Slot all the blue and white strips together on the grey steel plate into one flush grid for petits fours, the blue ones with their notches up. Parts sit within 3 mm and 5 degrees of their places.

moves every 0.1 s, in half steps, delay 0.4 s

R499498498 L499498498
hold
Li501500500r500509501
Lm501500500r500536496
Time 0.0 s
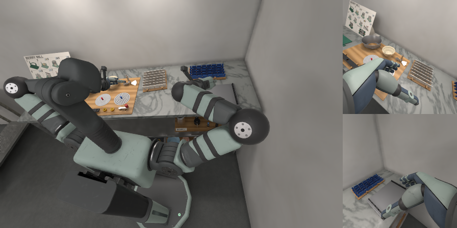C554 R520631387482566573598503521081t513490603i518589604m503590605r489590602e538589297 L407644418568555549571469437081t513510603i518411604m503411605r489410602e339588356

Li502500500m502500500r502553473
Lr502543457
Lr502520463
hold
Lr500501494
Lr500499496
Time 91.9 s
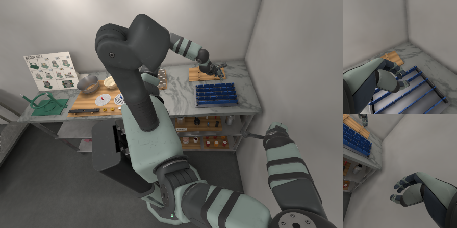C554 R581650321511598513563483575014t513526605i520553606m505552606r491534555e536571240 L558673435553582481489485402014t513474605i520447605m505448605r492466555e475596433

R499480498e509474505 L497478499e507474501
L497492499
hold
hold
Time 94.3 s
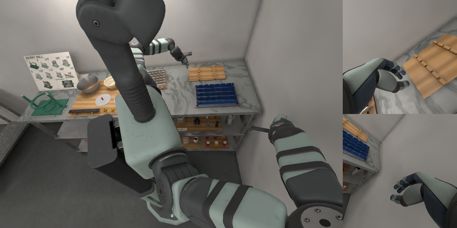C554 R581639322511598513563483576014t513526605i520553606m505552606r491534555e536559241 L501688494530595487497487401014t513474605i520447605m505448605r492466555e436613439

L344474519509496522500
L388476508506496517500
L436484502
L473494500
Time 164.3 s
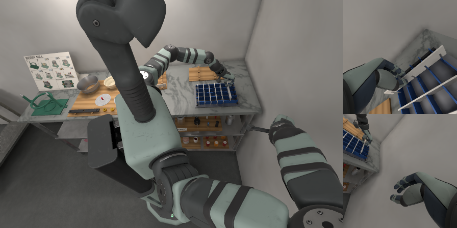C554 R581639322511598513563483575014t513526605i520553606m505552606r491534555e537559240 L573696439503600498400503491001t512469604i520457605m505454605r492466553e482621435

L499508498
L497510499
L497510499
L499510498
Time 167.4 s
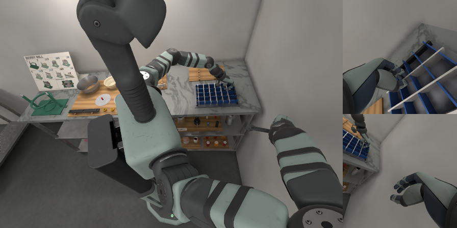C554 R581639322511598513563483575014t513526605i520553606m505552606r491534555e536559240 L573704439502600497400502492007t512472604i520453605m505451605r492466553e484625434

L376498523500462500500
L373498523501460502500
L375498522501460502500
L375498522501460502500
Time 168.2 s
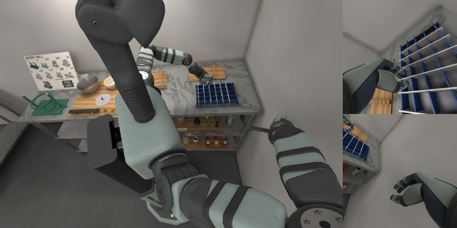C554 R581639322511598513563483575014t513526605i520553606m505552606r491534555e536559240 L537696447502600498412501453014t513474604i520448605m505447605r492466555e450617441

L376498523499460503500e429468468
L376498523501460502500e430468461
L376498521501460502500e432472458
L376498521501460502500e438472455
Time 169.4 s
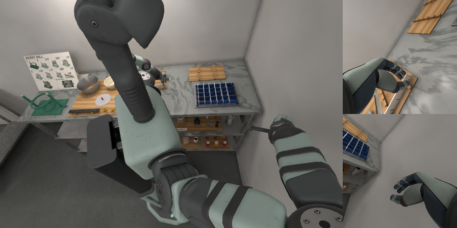C554 R581639322511598513563483575014t513526605i520553606m505552606r491534555e537559241 L459697463501600499480500402014t513474604i520448605m505447605r492466555e403600420

L470512503501490502500
L487518500
L497516499
L499510498
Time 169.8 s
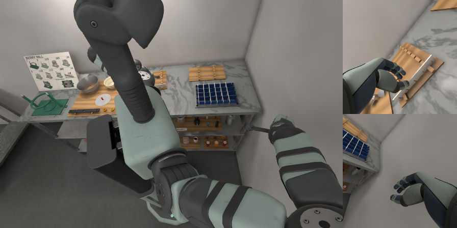C554 R581639322511598513563483575014t513526605i520553606m505552606r491534555e537559241 L439697467500600500502500400014t513474604i520448605m505447605r492466555e398597414

hold
hold
hold
hold
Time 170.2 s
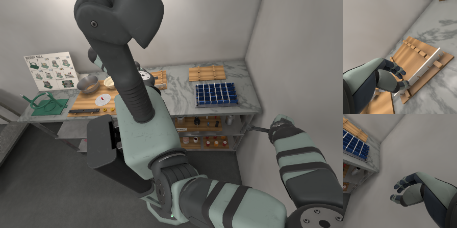C554 R581639322511598513563483575014t513526605i520553606m505552606r491534555e537559241 L435700468499600500507500400014t513474604i520448605m505447605r492466555e398598415

L499504498
L499510498
L499520498
L499526498t500498500i500502500m500502500
L498524496t500495500i500505500m500505500
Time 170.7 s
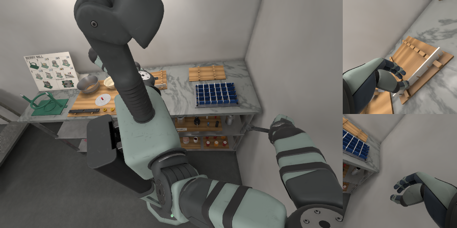C554 R581639322511598513563483575014t513526605i520553606m505552606r491534555e537559241 L435701468499600500507500400014t513474604i520448605m505447605r492466555e399599415

L498514496i500505500m500505500
L499506498t500495500i500506500m500506500
Lt500496500i500506500m500506500
Lt500496500i500506500m500506500
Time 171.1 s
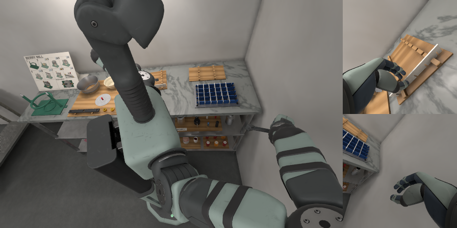C554 R581639322511598513563483575014t513526605i520553606m505552606r491534555e537559241 L435705468499600500507500400013t513473604i520448605m505448606r492466555e400601417

Lt500498499i499502499m500501499
L498498496t500495498i499502499m500501498r500500499
Li499501499r500500498
L498496496t501494499i500503499m500503499r500500497
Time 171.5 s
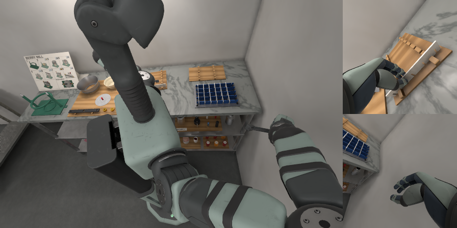C554 R581639322511598513563483575014t513526605i520553606m505552606r491534555e537559241 L435707468499600500507500400002t513468605i520454606m505454606r492466555e401602418

L499488498t501495499
L499476498t501496499r500499498
L500458496499500498500t500496499
L498442496m500502499
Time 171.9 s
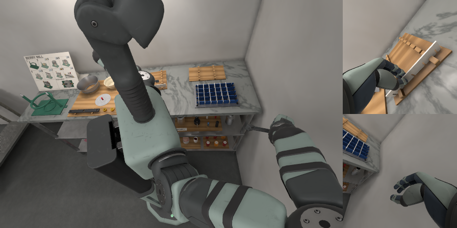C554 R581639322511598513563483575014t513526605i520553606m505552606r491534555e537559241 L435707468499600500507500400000t512468604i520455606m505455605r492466554e401602418

L499448498i499502499r500500501
L499466498
L499484498
hold
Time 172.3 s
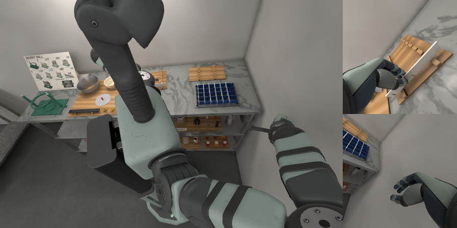C554 R581639322511598513563483575014t513526605i520553606m505552606r491534555e537559241 L435702468500600500507500400000t513468605i521456606m505455606r492465552e399599416

L499498498
hold
hold
hold
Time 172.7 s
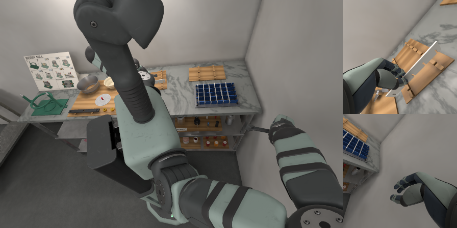C554 R581639322511598513563483575014t513526605i520553606m505552606r491534555e537559241 L435695468500600500507500400000t513468605i520455606m505455606r492465553e397596412

hold
L500498496
hold
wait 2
L507496496502502499500
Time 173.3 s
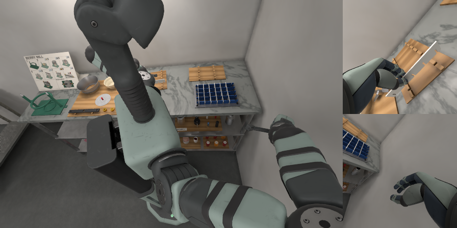C554 R581639322511598513563483575014t513526605i520553606m505552606r491534555e537559241 L435695468500600499507499400000t513468605i520455606m505455606r492465553e397596412

L522494494502508499500
L555494489500518500500
L585494483500528500500
L611496476500536500500
L622498476500540500500
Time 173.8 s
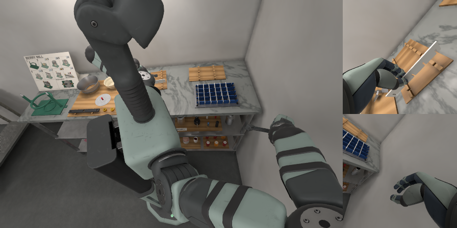C554 R581639322511598513563483575014t513526605i520553606m505552606r491534555e537559241 L436695467500600500505500400000t513468605i520455606m505455606r492465553e397596412

L626498476500542500500
L624498475502540499500
L624498475502540499500
L624498475500542500500
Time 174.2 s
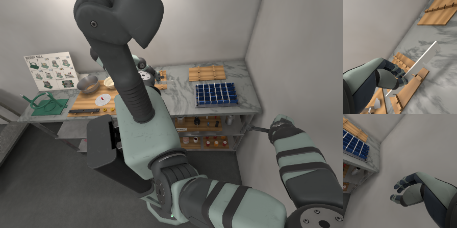C554 R581639322511598513563483575014t513526605i520553606m505552606r491534555e537559241 L455694464500600500484500401000t513468605i520455606m505455606r492465553e401597417

L626498476499542498500
L626498476499540498500
L625498474502540499500
L625498474502542499500
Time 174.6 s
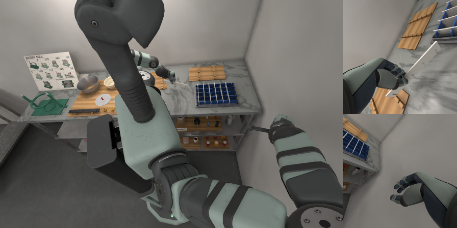C554 R581639322511598513563483575014t513526605i520553606m505552606r491534555e537559241 L481694459500600501456501410000t513468605i520455606m505455606r492465553e411603427

L624498475500542500500
L624496475500542500500
L624496475502540499500
L625498474501540497500
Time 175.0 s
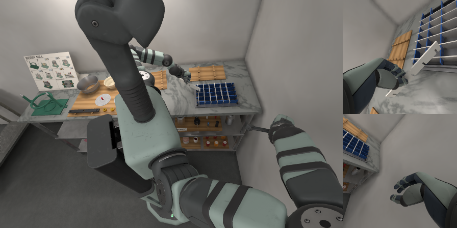C554 R581639322511598513563483575014t513526605i520553606m505552606r491534555e537559241 L508694453501600501431501428000t513468605i520455606m505455606r492465553e426610436

L624498475499540498500e604522502
L624498475500542500500e606524494
L621498474500540500500e611522485
L621498474502540499500
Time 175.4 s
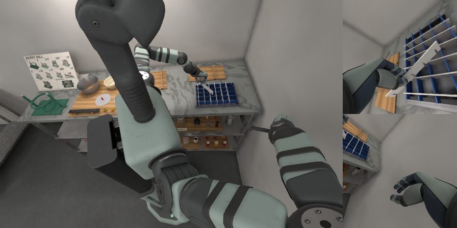C554 R581639322511598513563483575014t513526605i520553606m505552606r491534555e537559241 L534694448501600501413501451000t513468605i520455606m505455606r492465553e445616441

L613496476502538499500
L599498478502532499500
L577504484499524498500
L555510489499518498500
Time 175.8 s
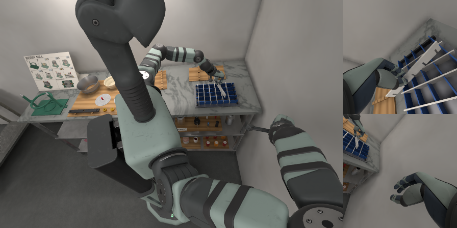C554 R581639322511598513563483575014t513526605i520553606m505552606r491534555e537559241 L561694443501600500402501479000t513468605i520455606m505455606r492465553e467620440

L530508494502510499500
L512504496502506499500
L501502497
hold
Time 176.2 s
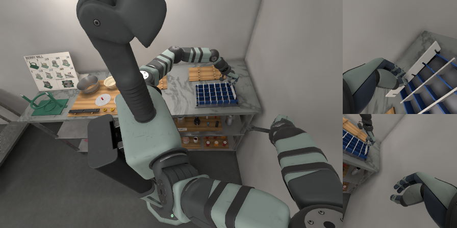C554 R581640321511598513563483575014t513526605i520553606m505552606r491534555e537559241 L580695439501600500400501501000t513468605i520455606m505455606r492465553e488622432

hold
hold
hold
L497498499
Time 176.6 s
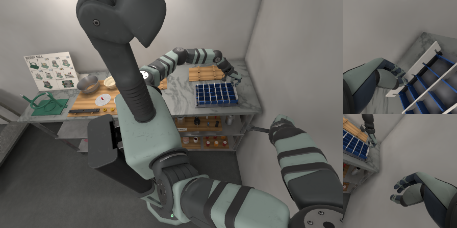C554 R581639321511598513563483575014t513526605i520553606m505552606r491534555e537559240 L583696438502600500400502505000t513468605i520455606m505455606r492465553e494622429

hold
L496498500
hold
hold
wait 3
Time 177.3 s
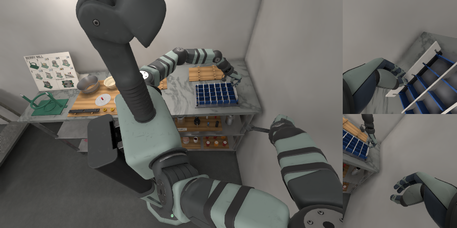C554 R581639321511598513563483575014t513526605i520553606m505552606r491534555e537559240 L583696439502600500400502505000t513468605i520455606m505455606r492465553e494623429

hold
L499498498503500501500
L496500497507500501500
L496500497507500501500
L496502497
L498504496
L496508497
L497508499
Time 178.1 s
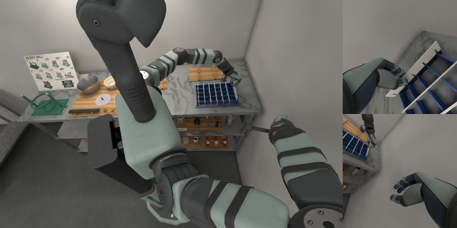C554 R581639322511598513563483575014t513526605i520553606m505552606r491534555e537559240 L583697439501600503400501505000t513468605i520455606m505455606r492465553e494622429

L497510499
L497510499
L496510497
L498508496
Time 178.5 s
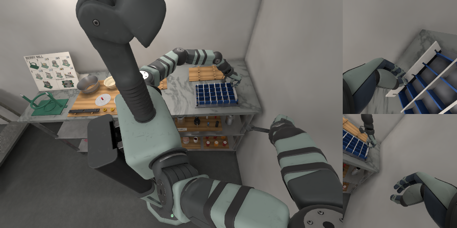C554 R581639322511598513563483575014t513526605i520553606m505552606r491534555e537559240 L583698438501600504400501505000t513468605i520455606m505455606r492465553e494623429

L499508498
L499508498
L497508499
L497508499
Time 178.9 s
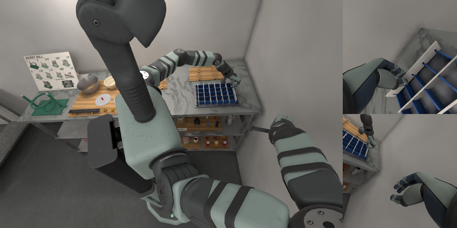C554 R581639322511598513563483575014t513526605i520553606m505552606r491534555e537559240 L583701439501600504400501505000t513468605i520455606m505455606r492465553e494624428

L497508499497500499500
L497510499496500500500
L497510499496498500500
L497510499496498500500
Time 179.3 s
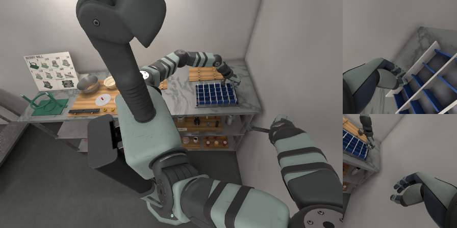C554 R581639321511598513563483575014t513526605i520553606m505552606r491534555e537559240 L583703439501600504400501505000t513468605i520455606m505455606r492465553e495625428

L497510499
L496506497
L496502497
hold
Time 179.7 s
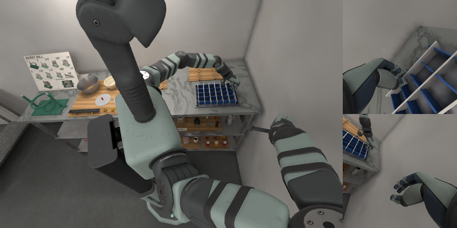C554 R581639321511598513563483575014t513526605i520553606m505552606r491534555e537559240 L583705439501600501400501504000t513468605i520455606m505455606r492465553e496627427

hold
L497502499t500498499i500501500m500501499
Lt500499500i500501500m500501500
Lt500501500i500499500m500499500
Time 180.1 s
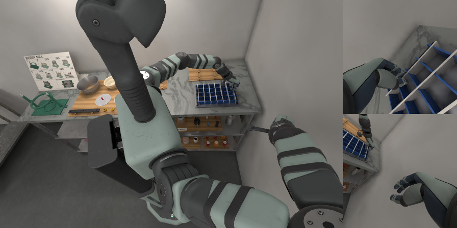C554 R581639321511598513563483575014t513526605i520553606m505552606r491534555e537559240 L583707439501600500400501504000t513468605i520456605m505455606r492465553e496628426

L497500499i500498500
L497494499t500501500m500498500
L497484499t500501500i500497500m500498500
L497464499t500504500i500494500m500495500e493488508
L496444497t500501500i500498500m500498500r500500501e491478513
L487432495t500503499i500496500m500496500r500501502e481472520
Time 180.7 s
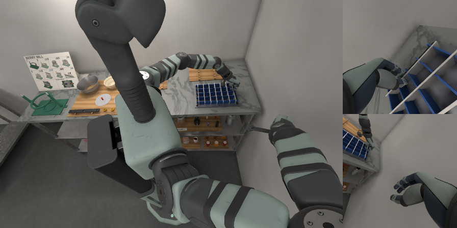C554 R581639321511598514563483575014t513526605i520553606m505552606r491534555e537559240 L583707439501600500400501504001t512469605i520456605m505455605r492465553e496628426

L470428499t500505499i500494500m500494500
L438428501t500508500i500491500m500491500r500500502
L409430500t500510500i500490500m500490500r500500501
L385440501t500511500i500489500m500490500
